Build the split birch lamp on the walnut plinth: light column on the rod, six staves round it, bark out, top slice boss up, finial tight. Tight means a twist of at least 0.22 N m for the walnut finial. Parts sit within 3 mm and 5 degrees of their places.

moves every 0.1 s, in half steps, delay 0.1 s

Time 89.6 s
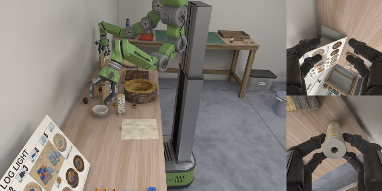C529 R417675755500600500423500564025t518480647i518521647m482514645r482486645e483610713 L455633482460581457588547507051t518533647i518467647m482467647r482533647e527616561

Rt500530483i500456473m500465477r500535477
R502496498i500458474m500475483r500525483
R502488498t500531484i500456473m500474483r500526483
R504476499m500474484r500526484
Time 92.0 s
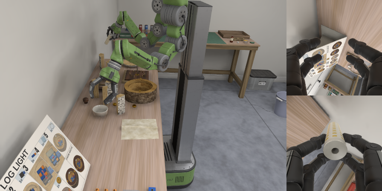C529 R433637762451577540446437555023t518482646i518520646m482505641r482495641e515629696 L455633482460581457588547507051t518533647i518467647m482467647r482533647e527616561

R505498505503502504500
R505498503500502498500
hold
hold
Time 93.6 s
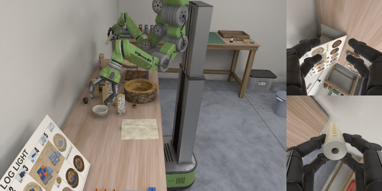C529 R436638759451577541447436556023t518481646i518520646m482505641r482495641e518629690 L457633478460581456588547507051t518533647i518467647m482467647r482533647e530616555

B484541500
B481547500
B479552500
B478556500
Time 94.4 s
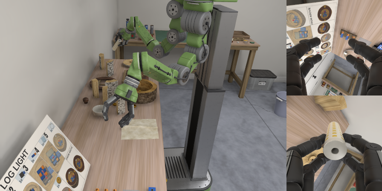C529 R459637714450577541447436556023t518481646i518520646m482505641r482495641e541629646 L480633433460581457588547507051t518533647i518467647m482467647r482533647e552616511

B475562500
B476560500
B478556500
B480551500
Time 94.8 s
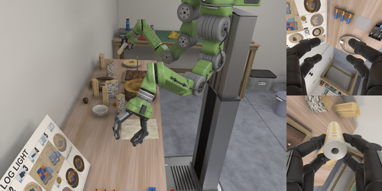C529 R472637688450576541447436555023t518481646i518520646m482505641r482495641e553629621 L493633407460581457588547507051t518533647i518467647m482467647r482533647e565616486

B482545500
L501496506 B485538500
B488531500
B490523500
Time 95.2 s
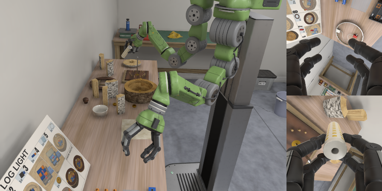C529 R480637672450576542447436555023t518481646i518520646m482505641r482495641e562629605 L502633390460581457588547507051t518533647i518467647m482467647r482533647e573616470

B494515500
B497507500
hold
hold
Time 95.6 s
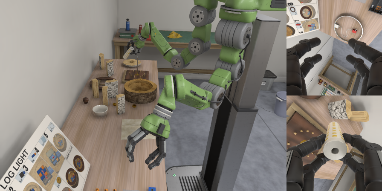C529 R482637668450576541447436555023t518481646i518520646m482505641r482495641e564629601 L504633387460581457588547507051t518533647i518467647m482467647r482533647e575616466

hold
hold
hold
hold
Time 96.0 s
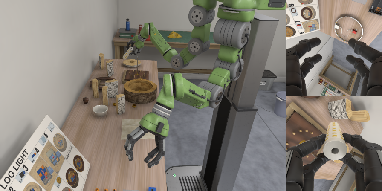C529 R482637669450576541447436556023t518481646i518520646m482505641r482495641e564629601 L504633388460581457588547507051t518533647i518467647m482467647r482533647e575616466

hold
hold
hold
R505490503
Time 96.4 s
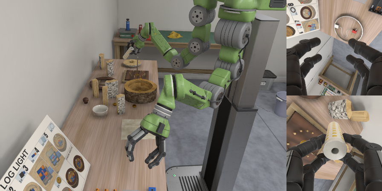C529 R482637669450576541447436556023t518481646i518520646m482505641r482495641e564629601 L504633387460581457588547507051t518533647i518467647m482467647r482533647e575616466

R511476505498502498500
R517458508493504493500
R524450513488504487500
R531460518483506480500
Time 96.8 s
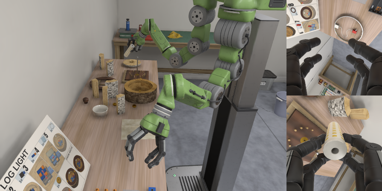C529 R485630670455580539445441559023t518481646i518520646m482505641r482495641e560625605 L504633387460581457588547507051t518533647i518467647m482467647r482533647e575616466

R535474521476508473500
R539486523472510470500
R541492523469510468500
R541496521469508468500
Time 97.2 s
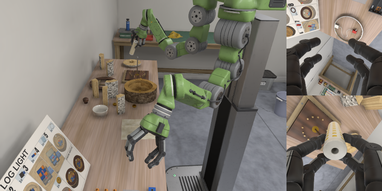C529 R492627674472592527440462571023t518481646i518520646m482505641r482495641e555616613 L504633387460581457588547507051t518533647i518467647m482467647r482533647e575616466

R539496519470508470500
R534496515472508474500
R528496510477506477500
R519498505484504484500
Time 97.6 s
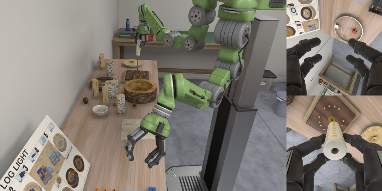C529 R501627678496600505440494579023t518481646i518520646m482505641r482495641e550596623 L504633388460581457588547507051t518533647i518467647m482467647r482533647e575616466

R512498502491502491500
R508498501495500497500t500529486i500455471
Re502478498 Le500502500
hold
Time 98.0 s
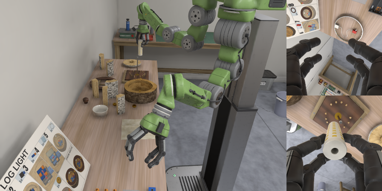C529 R502627678500600500440500580023t518481646i518520646m482505641r482495641e550592624 L504633388460581457588547507051t518533647i518467647m482467647r482533647e575616466

R502498498
hold
hold
hold
R493500505
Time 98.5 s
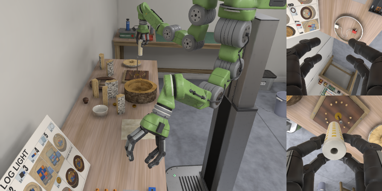C529 R502627678500600500440500580023t518481646i518520646m482505641r482495641e550590623 L504633387460581457588547507051t518533647i518467647m482467647r482533647e575616466

R483500508
R479500511
R481502511
R489506508
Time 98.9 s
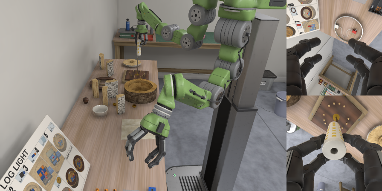C529 R499627680500600500440500580023t518481646i518520646m482505641r482495641e547590626 L504633387460581457588547507051t518533647i518467647m482467647r482533647e575616466

R496508503502500500500
R502508500
R504508497
R504510497
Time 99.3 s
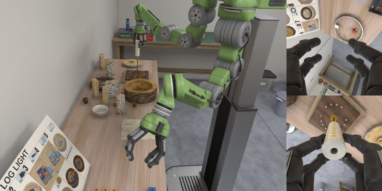C529 R497629681500600501440500580023t518481646i518520646m482505641r482495641e546591626 L504633388460581457588547507051t518533647i518467647m482467647r482533647e575616466

R502508500
R502504500
R502500500
hold
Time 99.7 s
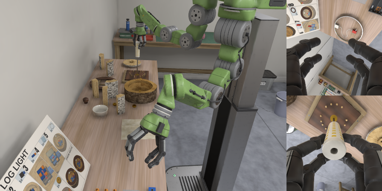C529 R497631681500600501440500580023t518481646i518520646m482505641r482495641e546593626 L504633388460581457588547507051t518533647i518467647m482467647r482533647e575616466

hold
R504504497
R504510497
R502512498e500504498
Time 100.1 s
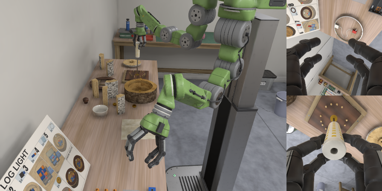C529 R497632681500600501440500580023t518481646i518520646m482505641r482495641e546593626 L504633387460581457588547507051t518533647i518467647m482467647r482533647e575616466

R502510498e500500498
R502506498e500500500
hold
hold
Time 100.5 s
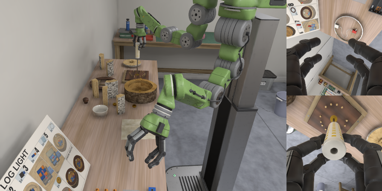C529 R497633681500600501440499580023t518481646i518519646m482505641r482495641e547593626 L504633387460581457588547507051t518533647i518467647m482467647r482533647e575616466

hold
R502498500 Le497510494
R504492497
R502496498
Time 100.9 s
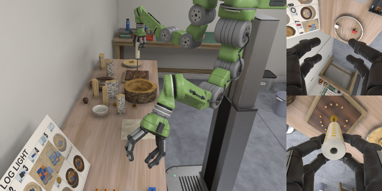C529 R497633681500600501440500580023t518481646i518519646m482505641r482495641e547593626 L504633388460581457588547507051t518533647i518467647m482467647r482533647e575617465

R502500500e500492498 Le500500500
R504504499e500496498
R504506497e500502498
hold
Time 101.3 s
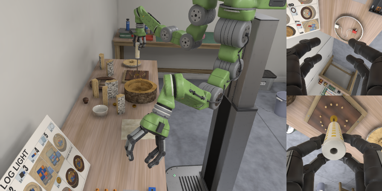C529 R497633681500600501440499580023t518481646i518519646m482505641r482495641e547593626 L504633387460581457588547507051t518533647i518467647m482467647r482533647e575617465

hold
hold
R502498500
R504492499
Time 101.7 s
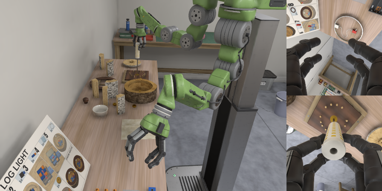C529 R497633680500600501440499580023t518481646i518519646m482505641r482495641e547592626 L504633387460581457588547507051t518533647i518467647m482467647r482533647e575617465

R504496499
R504500499
R504504497
R502504498
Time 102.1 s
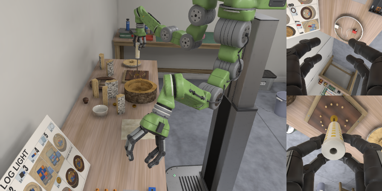C529 R497633681500600501440500580023t518481646i518519646m482505641r482495641e547593625 L504633388460581457588547507051t518533647i518467647m482467647r482533647e575617465

R502504498
hold
hold
hold
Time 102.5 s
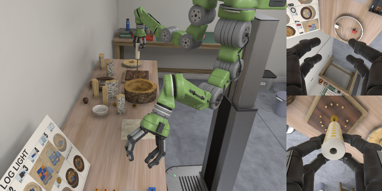C529 R497634680500600501440500580023t518481646i518519646m482505641r482495641e547593625 L504633388460581457588547507051t518533647i518467647m482467647r482533647e575617465

R502510500
R502524500
R502540500
R504552499
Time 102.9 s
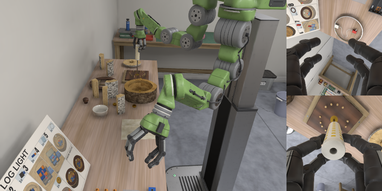C529 R497639681500600501440500580023t518481646i518519646m482505641r482495641e547597625 L504633387460581457588547507051t518533647i518467647m482467647r482533647e575617465

R502566500
R502574500
R502576500
R502572500
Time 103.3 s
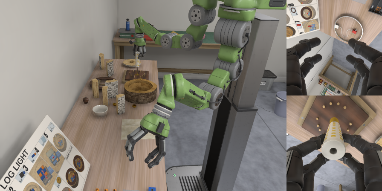C529 R497655681501600500440500580023t518481646i518519646m482505641r482495641e548605624 L504633388460581457588547507051t518533647i518467647m482467647r482533647e575617465

R502560500
R502546500
R502532500
R502520500
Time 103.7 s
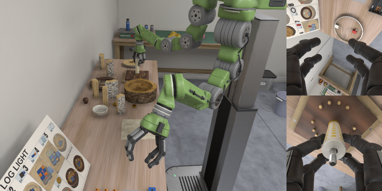C529 R497666681501600500440500580023t518481646i518519646m482505641r482495641e549610624 L504633387460581457588547507051t518533647i518467647m482467647r482533647e575617465

R502514500
R502512500
R502506500
hold
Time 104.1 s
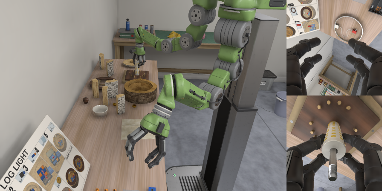C529 R497669681500600501440500580023t518481646i518519646m482505641r482495641e549611624 L504633387460581457588547507051t518533647i518467647m482467647r482533647e575617465

hold
Rt500524490i500465481m500479488r500521488 L507494495498498502500
Rt500508498i500487496m500492497r500508497 L515492490495496505500
Rt500499500i500500501m500501500r500499500 L528494480493494507500
Rt500499500i500501500 L538496471491490507500
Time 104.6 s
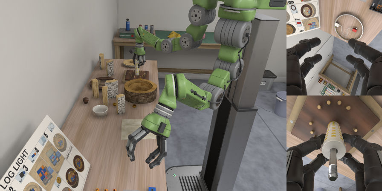C529 R497668681500600501440500580024t518480647i518520646m482506642r482494642e549611624 L506632386459579454587549508051t518533647i518467647m482467647r482533647e577618466

Rt500499499i500501499m500501499r500499499 L549500463495486505500
R502498498t500499499i500502499m500501499r500499499 L557500458498484500500
R502488498t500495500i500505500m500508501r500492501 L553498460504484497500
R502476498t500488500i500512500m500519504r500481504 L546498465507488495500
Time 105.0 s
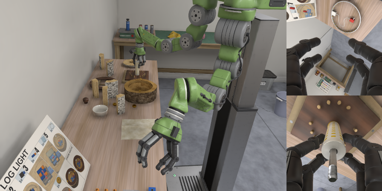C529 R497668681500600501440500580029t518477646i518522646m482508641r482492641e549611623 L516632378463577448585551515051t518533647i518467647m482467647r482533647e579619465

R502454500t500487500i500514500m500524504r500476504 L533500475507492493500
R502436498t500492500i500509500m500519503r500481503 L520500485507494495500
R499422496500500502500m500511501r500489501 L511498494
R495420493503496504500m500506501r500494501
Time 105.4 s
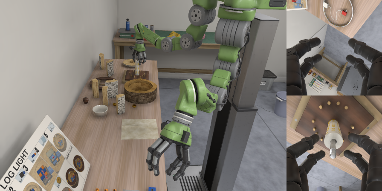C529 R497658681500600501440499580055t518464646i518535646m482531646r482469646e548607624 L522632373468581450585547522051t518533647i518467647m482467647r482533647e579617462

R484432484509488507500
R472452472514482512500 L502500500
R458474455521474519500e516520451 Le500502500
R448488445528466524500
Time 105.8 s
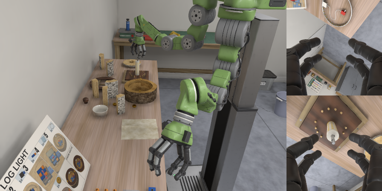C529 R493646678494600507434490575055t518464646i518535646m482535647r482465647e549606620 L522632373468581450585547523051t518533647i518467647m482467647r482533647e579617462

R443496435528462526500
R442500429528460526500
R444502427528460524500
R448502426528460524500
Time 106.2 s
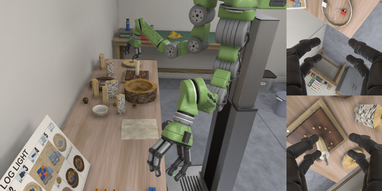C529 R479644663469592524420461546055t518464646i518535646m482535647r482465647e556617604 L522632373468581450585547523051t518533647i518467647m482467647r482533647e579617462

R447502420528460524500
R446502415526458525500
R447500410523458517500
R451500406519458509500
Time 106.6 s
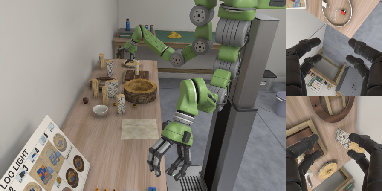C529 R466644645446580528419442511055t518464646i518535646m482535647r482465647e563624594 L522632373468581450585547523051t518533647i518467647m482467647r482533647e579617462

R452500404516456500500
R456500401511456492500
R458498401508456483500
R464500400504458473500
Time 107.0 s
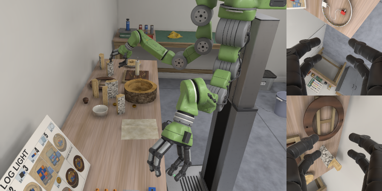C529 R455644623441578519420444479055t518464646i518535646m482535647r482465647e560623591 L522632373468581450585547523051t518533647i518467647m482467647r482533647e579617462

R468498401504458467500
R473496407503460463500
R477494408503460461500e453472494 Le500492502
R481498406503460461500
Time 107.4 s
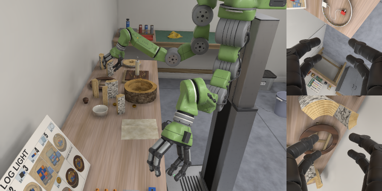C529 R449645602458591506419466452055t518464646i518535646m482535647r482465647e544615589 L522632373468581450585547523051t518533647i518467647m482467647r482533647e579617462

R485506407502460459500
R490516411503462461500
R493534420501468466500
R495544434502472469500
